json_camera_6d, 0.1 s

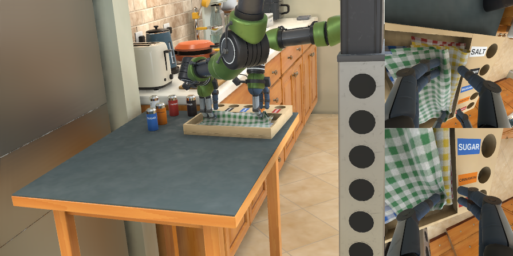R 239 -64 1744, 23 77 60, 34 -64 69, 33, tips 0 -25 146, 12 25 147, -12 24 147. L 74 -62 1795, 24 75 61, 34 -65 68, 33, tips 0 26 146, 12 -25 147, -12 -25 147. Base. Camera 525, -9 -95 -29
{"right": {"position": [0.239, -0.064, 1.744], "rotation": [-0.912, -0.044, 0.408, 0.338, -0.641, 0.689], "gripper": 0.033, "thumb": [0.000, -0.025, 0.146], "index": [0.012, 0.025, 0.147], "middle": [-0.012, 0.024, 0.147]}, "left": {"position": [0.074, -0.062, 1.795], "rotation": [-0.909, -0.046, 0.413, 0.340, -0.655, 0.675], "gripper": 0.033, "thumb": [0.000, 0.026, 0.146], "index": [0.012, -0.025, 0.147], "middle": [-0.012, -0.025, 0.147]}, "base": [0.000, 0.000, 0.000]}

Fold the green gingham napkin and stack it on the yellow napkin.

{"right": {"position": [0.240, -0.065, 1.745], "rotation": [-0.912, -0.044, 0.407, 0.338, -0.642, 0.688], "gripper": 0.033, "thumb": [0.000, -0.025, 0.145], "index": [0.012, 0.025, 0.147], "middle": [-0.012, 0.024, 0.147]}, "left": {"position": [0.075, -0.063, 1.796], "rotation": [-0.909, -0.046, 0.414, 0.340, -0.655, 0.675], "gripper": 0.033, "thumb": [0.000, 0.026, 0.146], "index": [0.012, -0.025, 0.147], "middle": [-0.012, -0.024, 0.147]}, "base": [0.000, 0.000, 0.000]}
